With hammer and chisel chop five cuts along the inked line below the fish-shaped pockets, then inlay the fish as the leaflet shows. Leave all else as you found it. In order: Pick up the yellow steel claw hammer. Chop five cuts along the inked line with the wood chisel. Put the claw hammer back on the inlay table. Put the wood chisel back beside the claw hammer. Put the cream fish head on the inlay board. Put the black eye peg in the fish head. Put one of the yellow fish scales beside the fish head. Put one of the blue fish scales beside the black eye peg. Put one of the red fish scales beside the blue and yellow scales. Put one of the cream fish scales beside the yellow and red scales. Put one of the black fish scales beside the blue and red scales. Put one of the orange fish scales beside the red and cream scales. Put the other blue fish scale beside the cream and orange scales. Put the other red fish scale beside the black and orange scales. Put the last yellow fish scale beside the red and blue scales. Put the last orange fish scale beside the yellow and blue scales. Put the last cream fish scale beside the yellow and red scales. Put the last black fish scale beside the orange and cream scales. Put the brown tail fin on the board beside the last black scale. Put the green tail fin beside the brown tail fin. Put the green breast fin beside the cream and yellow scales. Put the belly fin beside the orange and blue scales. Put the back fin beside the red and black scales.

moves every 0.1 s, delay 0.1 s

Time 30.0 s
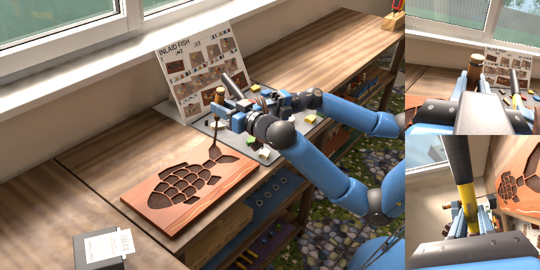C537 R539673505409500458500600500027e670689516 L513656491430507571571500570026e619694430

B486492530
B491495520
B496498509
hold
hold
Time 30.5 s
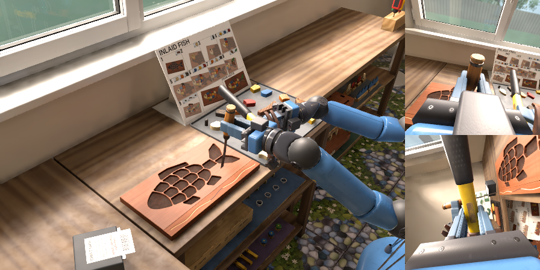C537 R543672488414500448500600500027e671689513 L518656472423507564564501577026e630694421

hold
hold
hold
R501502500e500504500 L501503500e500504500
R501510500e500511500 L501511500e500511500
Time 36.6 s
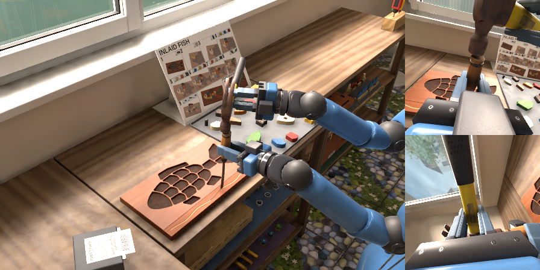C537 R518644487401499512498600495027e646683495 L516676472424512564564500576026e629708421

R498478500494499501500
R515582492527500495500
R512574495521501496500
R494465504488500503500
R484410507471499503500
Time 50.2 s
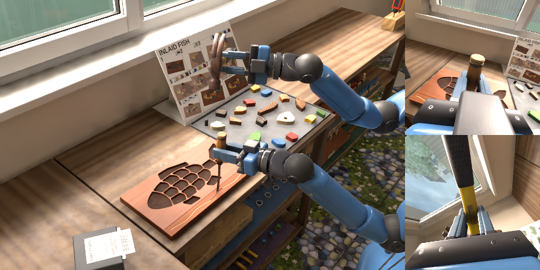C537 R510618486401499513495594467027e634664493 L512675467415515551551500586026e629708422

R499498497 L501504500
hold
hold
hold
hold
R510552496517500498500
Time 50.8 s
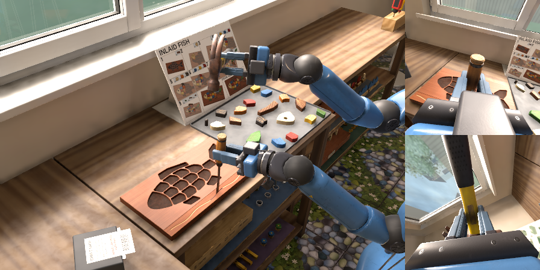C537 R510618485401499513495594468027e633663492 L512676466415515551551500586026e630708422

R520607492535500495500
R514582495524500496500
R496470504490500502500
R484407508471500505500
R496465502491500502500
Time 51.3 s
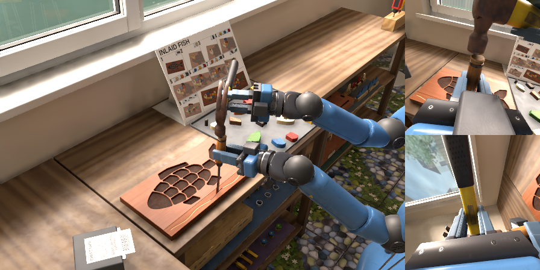C537 R513639484401500512498599489027e641676493 L512676466415515550551500586026e630708422

R514575493524500495500
R513580494524500496500
R496476503491500503500
R483408507470499503500
R496466502491499501500
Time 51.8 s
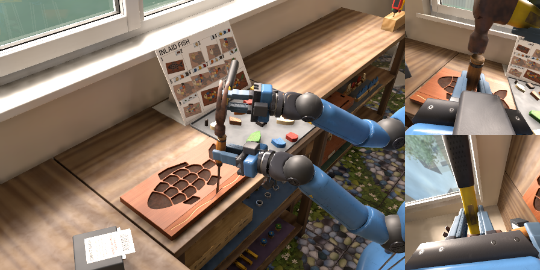C537 R513639484401499512497599489027e641676493 L512676466415515550551500586026e630708422

R514575493524500495500
R513582494524500496500
R496477503492500503500
R484408508471500505500
R497466501491500502500
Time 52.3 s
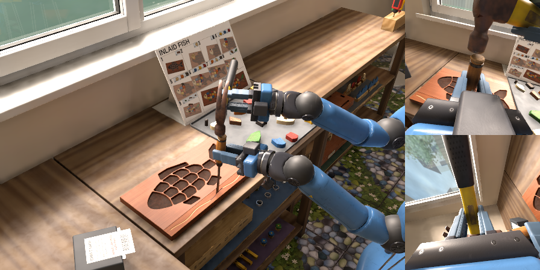C537 R513639484401499512498599489027e641676493 L512676466415515551551500586026e630708422

R514575493524500495500
R512582494524500495500
R496478503492500502500
R485407507471500505500
R497467501491500502500
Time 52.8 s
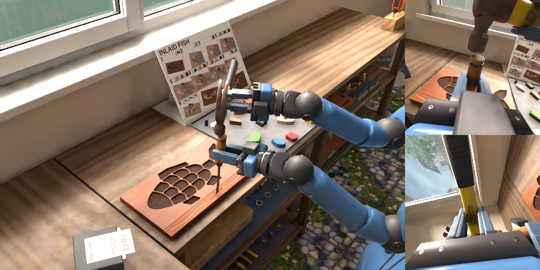C537 R513639484401499512498599489027e641676493 L512676466415515551551500586026e630708422

R514575493524500495500
R512583494524500495500
R495477503492500502500
R484407507471500505500
R497467501491500502500
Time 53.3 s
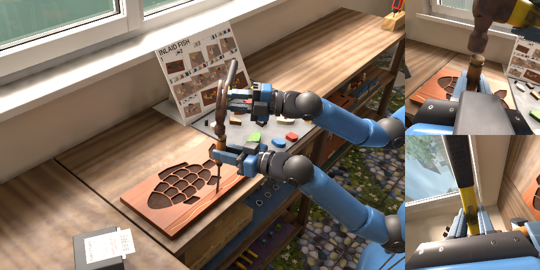C537 R513639484401499512498599489027e641676493 L512676466415515551551500586026e630708422

R515575493524500495500
R513583494524500495500
R495478503492500502500
R483402507469499505500
R488415505475499505500
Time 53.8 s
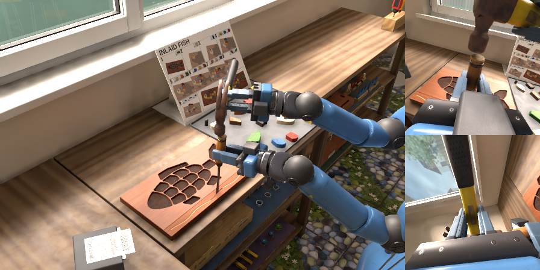C537 R513639484401499512498599489027e641676493 L512676466415515550551500586026e630708422

R497472501491500501500
hold
hold
R510555495518500497500
R520611490536500494500
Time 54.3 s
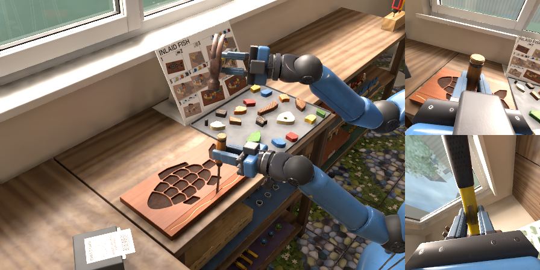C537 R510618486401498513494594467027e633663492 L512676466415514551551500586026e630708422

R512577494523500496500
R493461504488500503500
R484409508471500505500
R498477501494500501500
R515582493526500495500
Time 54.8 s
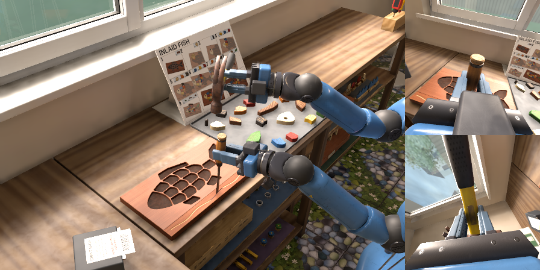C537 R511625485401498513495597476027e636668493 L512676466415515551551500586026e630708422

R512573495
R494465504488500503500
R483408507471499504500
R498477500494499501500
R515583492526500495500
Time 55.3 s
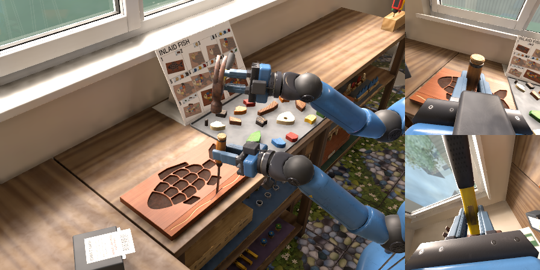C537 R511625485401498512495597476027e636668493 L512676466415515551551500586026e630708422

R511574495
R494465504488500503500
R485410507471500505500
R498479501495500501500
R515584493527500495500
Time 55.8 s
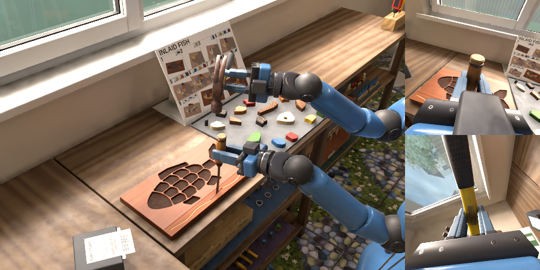C537 R511625485401498512495597475027e636668493 L512676466415515551551500586026e630708422

R511574494521500496500
R494464503487500503500
R484409507471500504500
R498478501495500501500
R515584492527500494500
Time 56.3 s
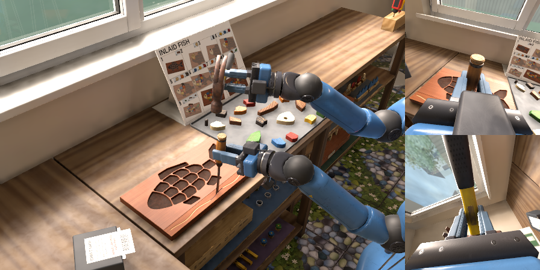C537 R511625485401498513495597475027e636668493 L512676466415515550551500586026e630708422

R511575494521500496500
R494466504488500503500
R484410507471499503500
R498477500494499501500
R515583492527500495500
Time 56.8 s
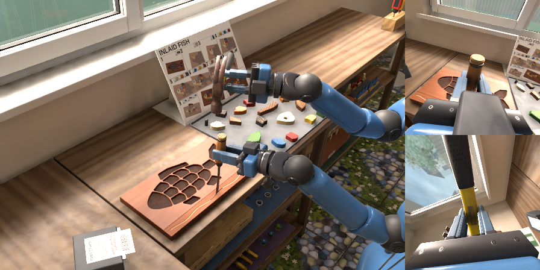C537 R511625485401498512495597475027e636668493 L512676466415515550551500586026e630708422

R512574495522500496500
R494465504488500503500
R482401507468499503500
R489421505476500504500 L500498500
R497475501 L500495499
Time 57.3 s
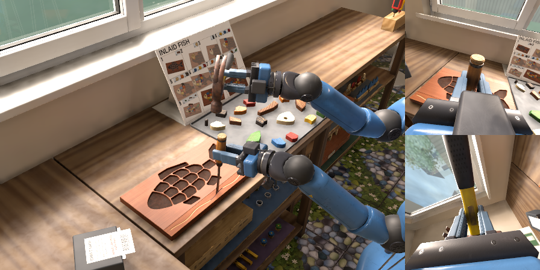C537 R511624485401498512495596473027e635667493 L512676466415515550551500586026e630708422

R498501498500500501500 L497494496500502500500
R498498496 L495495493500504500500
R499497494 L497498493500503500500
R499497494 L500501496
R499498496 L501504499
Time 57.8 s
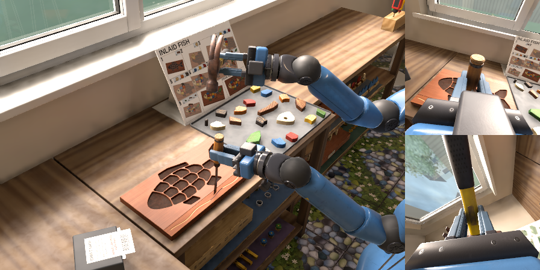C537 R509618484401498512494594468027e633662492 L511675464417515554554500584026e627707421

R500498498 L501504500
L501502500500501500500
hold
R500499500
hold
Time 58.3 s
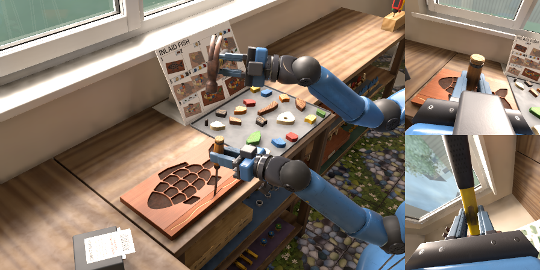C537 R508618483401498512494594468027e633661491 L511676464417515555555500583026e628708421

R502508500502500500500
R510554496517500497500
R518606492534500494500
R511570496
R494463504488500503500
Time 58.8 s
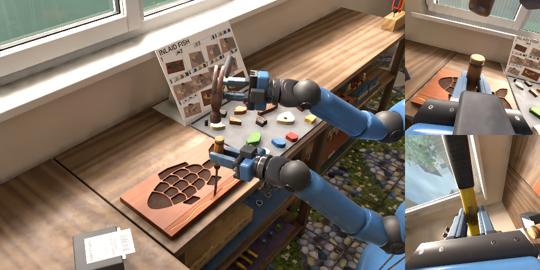C537 R512642481401500512499600494027e641676492 L511676464417515555555500583026e627708421

R484410507471500503500
R498475500494500501500
R515580493526500496500
R512571495
R494463503488500503500
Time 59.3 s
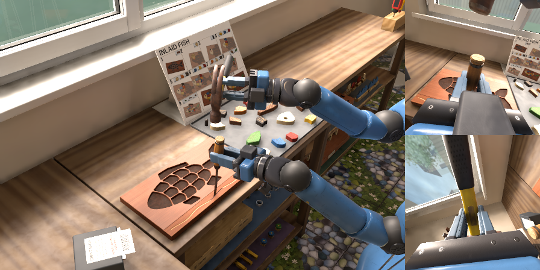C537 R512642481401500512500600495027e641676492 L511676464417514555555500583026e628708421

R483410506470500503500
R498477500494500501500
R516582493527500496500
R512573496521500496500
R494465504488500503500
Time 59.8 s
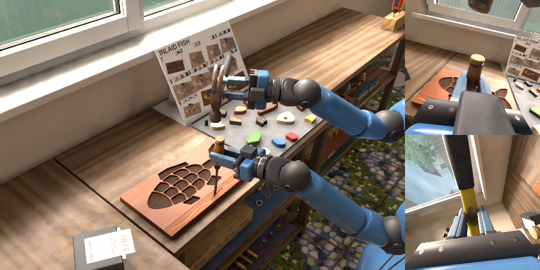C537 R512641481401500512500600495027e641675492 L511676463417514555555500583026e628708421

R484409506472500505500
R498478500494500501500
R516582493526499495500
R512574496
R493466504488500503500
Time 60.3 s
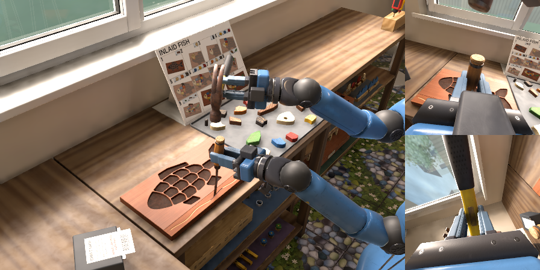C537 R512641481401501512500600494027e641675492 L511676463417514555555500583026e628708421

R484410506471500503500
R499477500495500501500
R516582493527500495500
R511574496521500497500
R493465504488500503500
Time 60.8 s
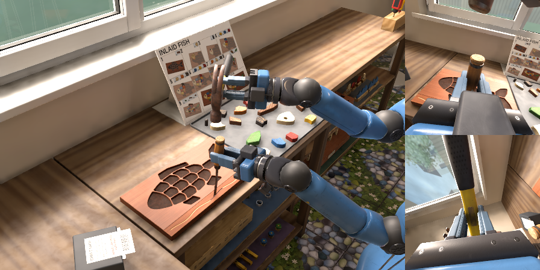C537 R512641481401501512500600494027e641675492 L511676463417514555555500583026e628708421

R484410506472499503500
R499476499495500501500
R515582493527500495500
R511574496521500497500
R494466504488500504500
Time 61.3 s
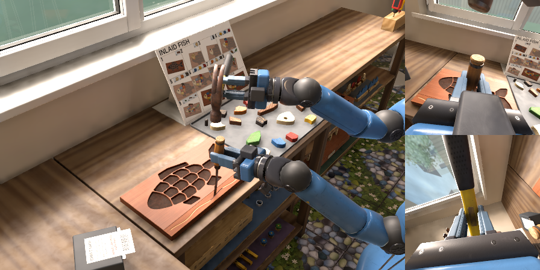C537 R512641481401501512500600495027e641675492 L511676463417514555555500583026e628708421

R483401506469499504500
R489419504476500504500
R497474502492500501500
hold
hold
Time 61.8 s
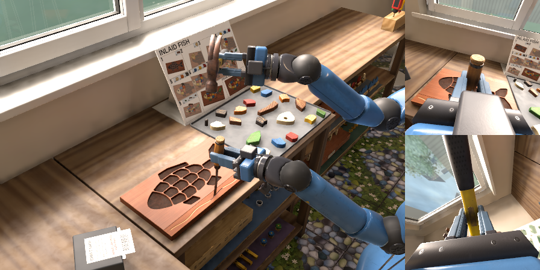C537 R508618483401500512496594467027e632661491 L511676463417515555555500583026e628708421

hold
R501498499499500501500
R506527497509500499500
R515580494526500496500
R519606493533500495500
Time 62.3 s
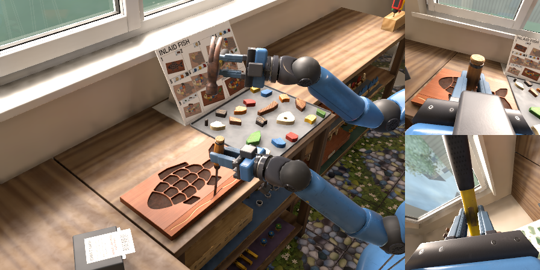C537 R509622483401499512496596473027e634664491 L511676464418515555555500583026e627708421

R505526499507500500500
R486423506475500505500
R486423505478500503500 L500502501500500500500
R506522497508500498500
R517597493530500495500
